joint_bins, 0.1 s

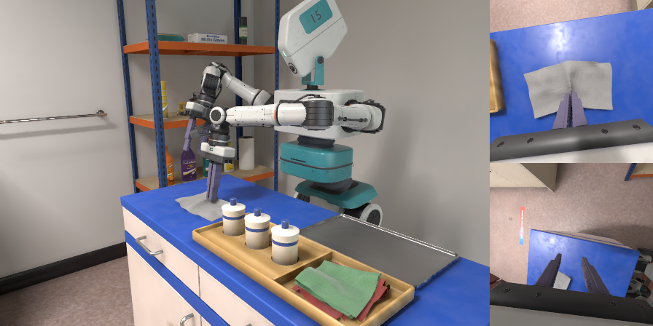R joints 139 49 -126 118 -78 70 -31, 467 -226 136, 35 1 -94, -94 -2 -35, 50. L joints 98 10 -97 78 -92 82 69, 538 6 28, 19 0 -98, 1 -100 0, 5. Torso joints 220. Base. Camera 1114 934 404, -59 -77 -24, -79 61 -1

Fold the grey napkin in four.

128 128 128 128 128 128 128 99 128 128 128 128 128 128 128 78 128 128 128 128
